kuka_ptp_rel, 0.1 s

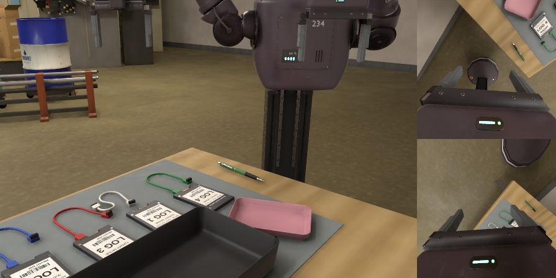R joints 0 144 -3 92 -83 54 93, 386 -482 1129, 1 1 -100, -2 100 1, 110. L joints 143 -9 -130 66 -74 67 154, 515 -19 1116, 0 0 -100, 0 -100 0, 110. Torso joints 641. Camera 1346 -236 1222, -94 -4 -33, -4 100 0

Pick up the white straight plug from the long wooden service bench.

R: PTP_REL {A1 0.86, A2 -0.60, A3 -0.98, A4 -0.31, A5 0.65, A6 -0.11, A7 -2.36}
